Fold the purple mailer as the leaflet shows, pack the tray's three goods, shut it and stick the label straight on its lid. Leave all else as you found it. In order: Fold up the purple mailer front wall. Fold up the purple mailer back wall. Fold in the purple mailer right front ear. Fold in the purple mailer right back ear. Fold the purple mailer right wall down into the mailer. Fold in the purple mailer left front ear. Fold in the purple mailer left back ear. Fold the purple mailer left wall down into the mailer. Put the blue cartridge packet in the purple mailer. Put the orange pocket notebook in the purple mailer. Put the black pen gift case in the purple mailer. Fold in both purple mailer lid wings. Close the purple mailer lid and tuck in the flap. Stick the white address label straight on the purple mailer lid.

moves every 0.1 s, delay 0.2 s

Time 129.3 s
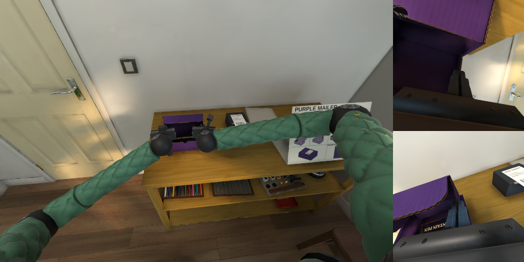C542 R510634404496531595600506503003e633586349 L459634399486531594401505484003e364650282

R500502498 L500503497503501502500
hold
L499499499500501500500
hold
hold
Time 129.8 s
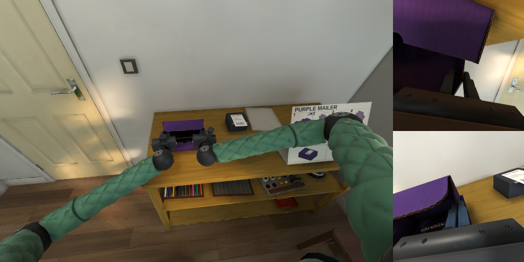C542 R510637403495520598600506504003e632588349 L460637398487520597401504486022e363651278

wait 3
L500498499
hold
L501498499
hold
L500498499
hold
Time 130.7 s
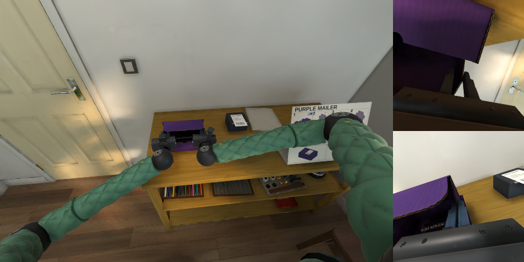C542 R510637403495520598600506504002e632588349 L460637398488520597401505486022e363651278

L500498498500500500507
L500497491500501501500
L499495482499502503500
L495489474494504504500
L491483471489506506504e474477501
L485477476483509508500e467463510
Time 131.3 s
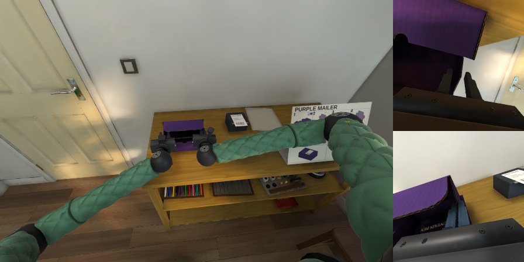C542 R510637403495520598600506504002e632588349 L459635392490523597401501489029e359649276

L482475482478511511508e465453518
L487474490477513514500
L496475495478515516507
L506476500480517517500
L512477503481518518507
